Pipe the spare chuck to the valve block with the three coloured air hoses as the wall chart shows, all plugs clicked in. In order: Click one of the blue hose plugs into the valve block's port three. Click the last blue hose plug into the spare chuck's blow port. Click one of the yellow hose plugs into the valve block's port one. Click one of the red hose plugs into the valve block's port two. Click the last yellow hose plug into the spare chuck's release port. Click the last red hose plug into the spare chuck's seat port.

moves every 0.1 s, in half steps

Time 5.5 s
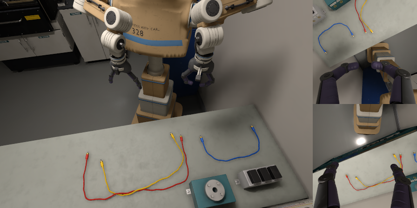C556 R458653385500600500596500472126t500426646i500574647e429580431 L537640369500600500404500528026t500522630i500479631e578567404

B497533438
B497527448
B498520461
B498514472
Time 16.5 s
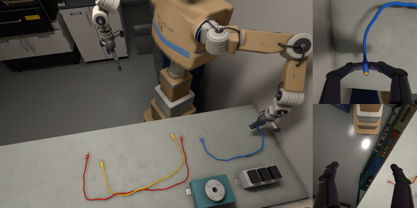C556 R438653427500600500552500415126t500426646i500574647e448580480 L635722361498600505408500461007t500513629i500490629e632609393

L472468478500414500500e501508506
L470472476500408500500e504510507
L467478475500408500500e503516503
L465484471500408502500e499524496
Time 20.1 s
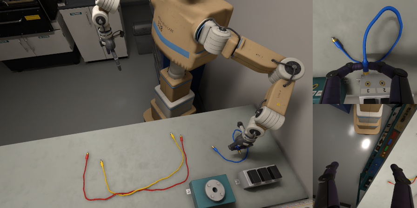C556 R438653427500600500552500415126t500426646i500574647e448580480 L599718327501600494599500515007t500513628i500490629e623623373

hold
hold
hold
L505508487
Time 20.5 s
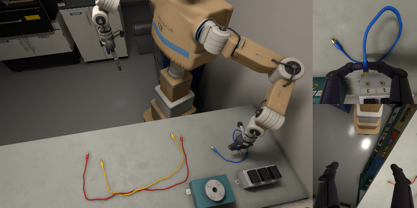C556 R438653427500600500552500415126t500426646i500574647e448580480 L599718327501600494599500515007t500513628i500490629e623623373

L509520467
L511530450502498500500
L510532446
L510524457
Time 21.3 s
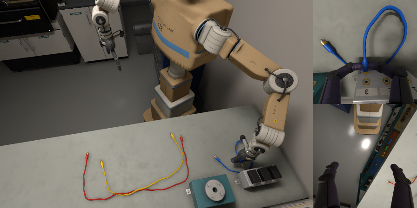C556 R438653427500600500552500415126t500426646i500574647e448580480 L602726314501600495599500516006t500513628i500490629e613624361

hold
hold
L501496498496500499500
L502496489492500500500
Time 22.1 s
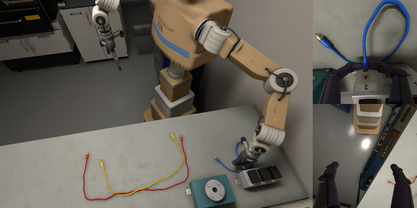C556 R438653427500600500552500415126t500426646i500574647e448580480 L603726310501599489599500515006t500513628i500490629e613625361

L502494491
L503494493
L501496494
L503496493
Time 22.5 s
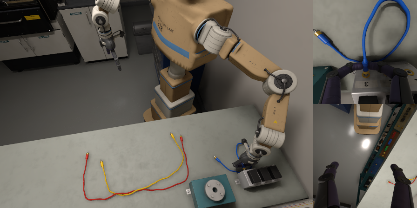C556 R438653427500600500552500415126t500426646i500574647e448580480 L603726308502599489599500515006t500513628i500490629e611624359

L503494493
L502494491
L503494487
L503494485
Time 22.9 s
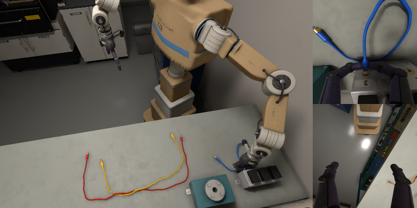C556 R438653427500600500552500415126t500426646i500574647e448580480 L603726307502599489599500515006t500513628i500490629e610624358

L502494483
L503496487
hold
hold
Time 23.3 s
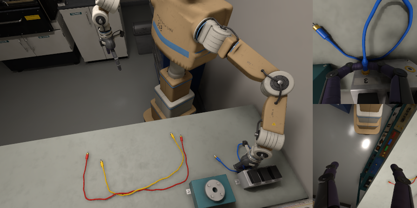C556 R438653428500600500552500415126t500426646i500574647e449580480 L603726305502599489599500515006t500513628i500489629e608624356

hold
L501496496
L500496502
L501496504
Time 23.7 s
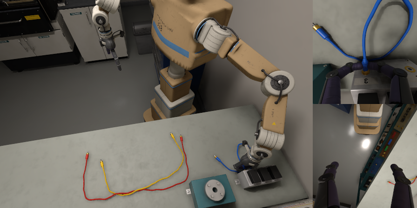C556 R438653427500600500552500415126t500426646i500574647e449580480 L603726306502599489599500515006t500513628i500489629e609624357

L499496506
hold
hold
Lt500490495i500516491
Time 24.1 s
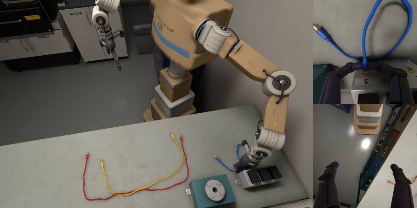C556 R438653427500600500552500415126t500426646i500574647e448580480 L603726306502599489599500515006t500513628i500490629e610624358

Lt500497498i500506497
Lt500501500i500499500
Lt500503500i500497500
Lt500503500i500497500
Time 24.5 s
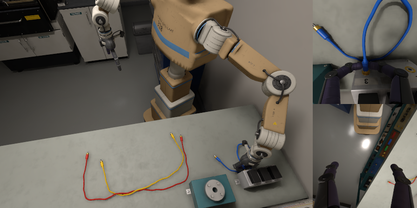C556 R438653427500600500552500415126t500426646i500574647e448580480 L603726306502599489599500515011t500515629i500488630e610624358

hold
hold
Li500498500
L500494508i500497500e503510505
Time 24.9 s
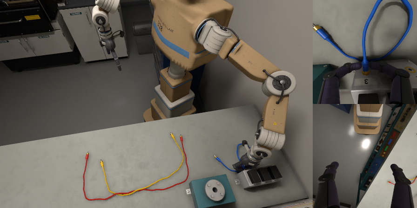C556 R438653427500600500552500415126t500426646i500574647e448580480 L603726306502599489599500515015t500517629i500485630e610624358

L497486523t500500501i500498501e516506515
L494474538500506502500i500498501e529498528
L494456546500534500500e537484535
L488446548502568500500e535476535
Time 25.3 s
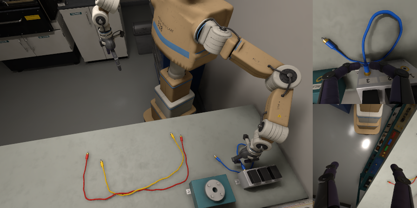C556 R438653427500600500552500415126t500426646i500574647e448580480 L602721312500599488600500500017t500517630i500483631e616624364

L478452548502592500500e527472527
L468466548504606499500t500501500e516476517
L458480542504610499500
L456490533504608499500
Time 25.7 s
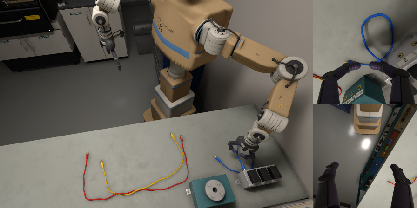C556 R438653427500600500552500415126t500426646i500574647e449581480 L595715321494600493574499433018t500518630i500483631e620618369

L457496520504608499500
L459500507501608498500
Re503502495 L461504499501610498500e464494459
L464508496501608498500e460502458
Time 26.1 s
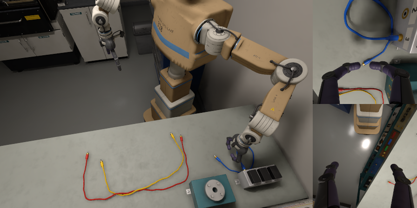C556 R438653427500600500552500415126t500426646i500574647e449580480 L587716322493600500507500400018t500518630i500483631e616615363

L465510492500610498500
L469510491500606498500
L473510492498596499500
L476510493498580499500
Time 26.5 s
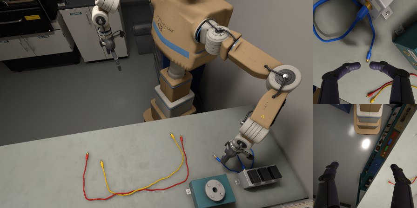C556 R438653427500600500552500415126t500426646i500574647e448580480 L581719320495600504440500420018t500518630i500483631e608615355

L482508492498560499500
L487506489500538500500
L494502491500518500500
hold
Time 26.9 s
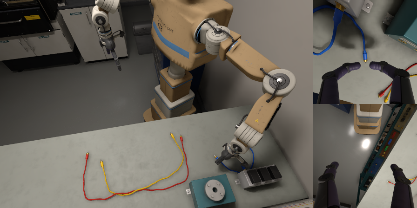C556 R438653427500600500552500415126t500426646i500574647e448580480 L578720317497600505423500437018t500518630i500483631e603615351

hold
hold
hold
L499510504t500503500i500496500
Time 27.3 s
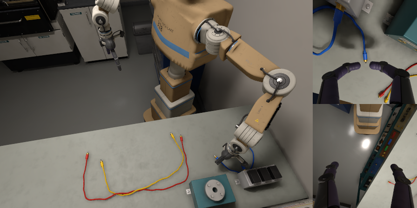C556 R438653427500600500552500415126t500426646i500574647e448580480 L578720318497600504423500437019t500518630i500483631e603615351

L497526505500498500500
L497542505500496500500
L497550503498494500500
L497548505498494500500
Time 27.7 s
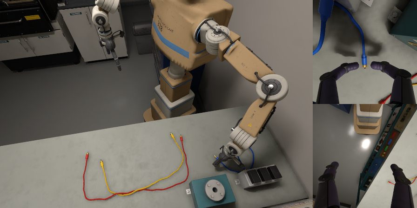C556 R438653427500600500552500415126t500426646i500574647e448580480 L577730318497600505425500434025t500521630i500479631e598618349

L499540504
L501526504
L499514504
L501504504
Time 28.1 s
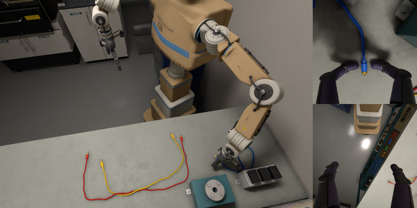C556 R438653427500600500552500415126t500426646i500574647e448580480 L577736318497600504425500434025t500521630i500479631e594620347

hold
hold
L500498502t500494500i500505500
hold
Lt500495500
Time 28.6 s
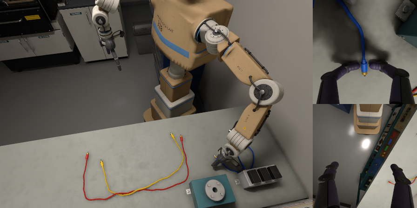C556 R438653427500600500552500415126t500426646i500574647e448580480 L577736318497600504425500434017t500516630i500482630e594620347

Li500504501
Lt500498501i500504501
Li500504501
Li500500501
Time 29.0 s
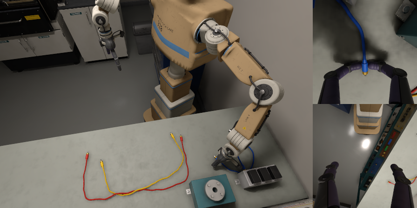C556 R438653427500600500552500415126t500426646i500574647e448580480 L577736318497600504425500434011t500514630i500486631e594620347

Lt500496497i500508496
Lt500491494i500516490
Lt500487491i500522485
hold
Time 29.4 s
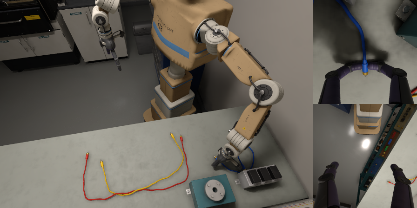C556 R438653427500600500552500415126t500426646i500574647e448580480 L577736318496600504425500434007t500513629i500488629e594620346

L501486504t500486492i500521487
L501472504
L499458504
L501452504t500487492
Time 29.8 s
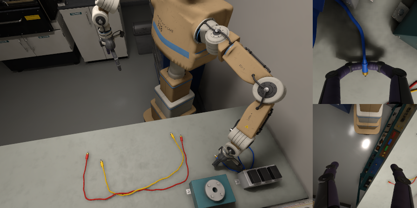C556 R438653427500600500552500415126t500426646i500574647e448580480 L577732318496600504425500434007t500512629i500488629e597618348

L500456502
L500464502
hold
L501490504
